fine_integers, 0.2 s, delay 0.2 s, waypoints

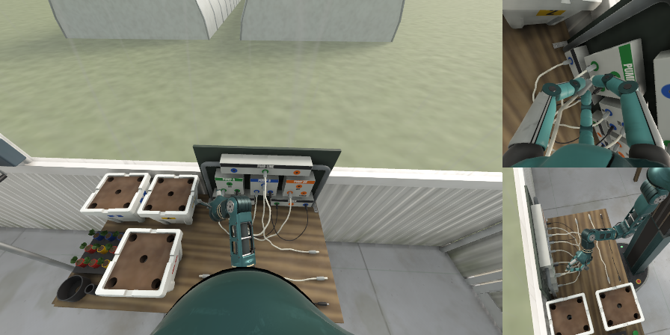R 538 87 1011, 74 12 -66, 45 -81 36, 16, tips 0 -10 153, 17 10 153, -16 9 154. Base. Camera 108 -8 1694, 67 -7 -74, -10 -100 0
53806,8681,101077,25905,8942,12165,1571,0,-1042,15337,1719,993,15255,-1576,910,15374,0,0,0

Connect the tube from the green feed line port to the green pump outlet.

58041,5879,101683,26005,5682,11414,91,0,256,14699,1742,979,15307,-23,-107,14501,-22,0,-2
